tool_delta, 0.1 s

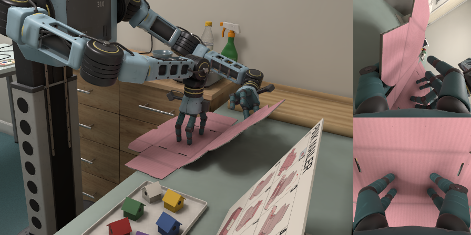R 72 496 1041, 0 100 0, 48 0 88, 69, tips 18 -42 131, 19 43 131, -19 41 131, -19 -43 131. L 232 419 1044, -28 22 -93, -57 -82 -2, 57, tips 19 37 131, 19 -36 131, -19 -37 131, -19 37 131. Base. Camera 1313, 2 39 92, 100 -5 0

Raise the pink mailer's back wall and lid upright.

R502500509500500500501t501499500i500499499m500508500r500504500 L492502499497498510488t500490499i500507499m500507499r500488499 B500500500
